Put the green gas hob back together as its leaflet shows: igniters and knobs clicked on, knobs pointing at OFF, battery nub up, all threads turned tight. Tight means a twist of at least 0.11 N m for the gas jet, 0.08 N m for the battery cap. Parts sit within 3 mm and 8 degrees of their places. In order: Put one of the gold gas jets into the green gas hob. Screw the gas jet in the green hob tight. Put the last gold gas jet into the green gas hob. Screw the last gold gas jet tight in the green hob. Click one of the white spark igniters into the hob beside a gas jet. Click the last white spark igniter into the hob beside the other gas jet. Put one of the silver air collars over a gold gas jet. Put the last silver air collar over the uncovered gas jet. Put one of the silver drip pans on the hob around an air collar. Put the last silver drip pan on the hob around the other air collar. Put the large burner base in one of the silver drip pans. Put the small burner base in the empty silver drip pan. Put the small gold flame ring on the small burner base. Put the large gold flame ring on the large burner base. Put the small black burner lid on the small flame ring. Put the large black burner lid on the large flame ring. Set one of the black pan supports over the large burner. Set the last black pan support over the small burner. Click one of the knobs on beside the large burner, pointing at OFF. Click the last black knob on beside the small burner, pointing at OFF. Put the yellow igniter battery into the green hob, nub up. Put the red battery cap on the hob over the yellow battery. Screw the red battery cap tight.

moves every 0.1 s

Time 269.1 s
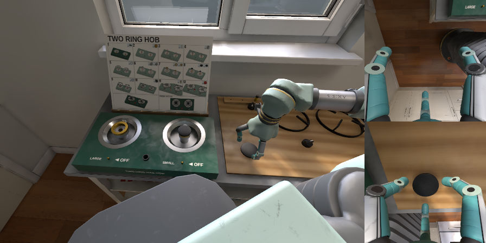C549 R564630335500600500581500442078t500453646i541523647m460523646e626556303 L372570282500600500590500543142t500582647i571459647m429459647e359528215 E475549

R501519497
R501515498
R500509498
R500503499
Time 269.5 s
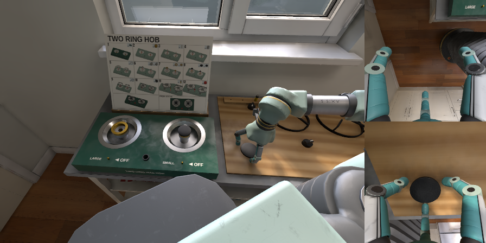C549 R564636334500600500581500442078t500453646i540524646m459524646e625556304 L372570282500600500590500543142t500582647i571459647m429459647e359528215 E475549

hold
hold
Rt500504500i496498500m503497500
Rt500512500i490494500m510494500
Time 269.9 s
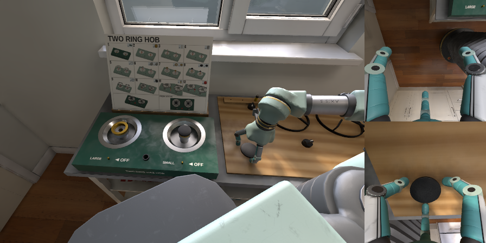C549 R564636334500600500581500442076t500455647i541524646m460523646e625556305 L372570282500600500590500543142t500582647i571459647m429459647e359528215 E475549

Rt500503500i496497500m504497500
Rt500505499i489494499m510494499
Rt500508498i485492497m514492497
Rt500509498i485492497
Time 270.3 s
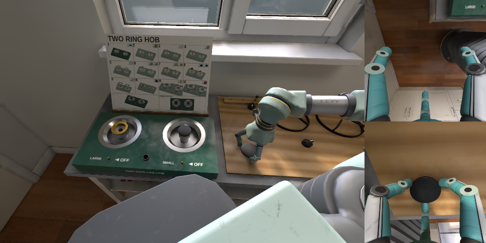C549 R564636334500600500581500442063t500461646i534520646m465520646e625556305 L372570282500600500590500543142t500582647i571459647m429459647e359528215 E475549

Rt500509498m514492497
hold
Rm513492497
hold
R501502499
R500507499
R500512499
R501513499i488493498
R501512499
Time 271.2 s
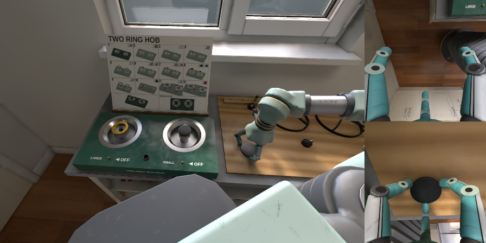C549 R564636335500600500581500442063t500462645i535521645m466521645e625557306 L372570282500600500590500543142t500582647i571459647m429459647e360529216 E475549

R502505499
R502496499
R501479499
R497461499
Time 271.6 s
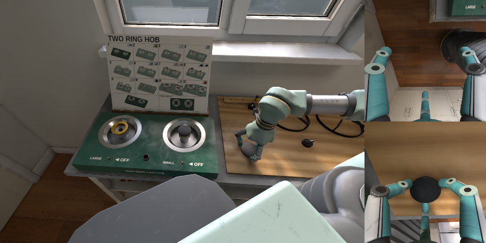C549 R564634334500600500581499442062t500462646i534519646m466520646e625556304 L372570282500600500590500543142t500582647i571459647m429459647e359528215 E475549

R483445500
R465440502501498500500
R444450506e463478554
R431465508500497500500e448471566
